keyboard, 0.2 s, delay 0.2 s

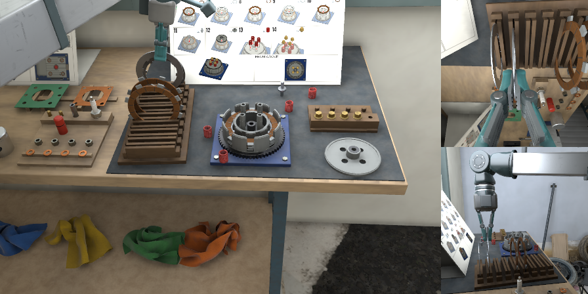R -155 447 823, -20 98 1, -2 1 -100, 1. Base. Camera 581, -3 66 75, 100 5 0

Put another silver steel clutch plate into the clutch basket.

> d18 r4 s11 i7 q1 j1 x1
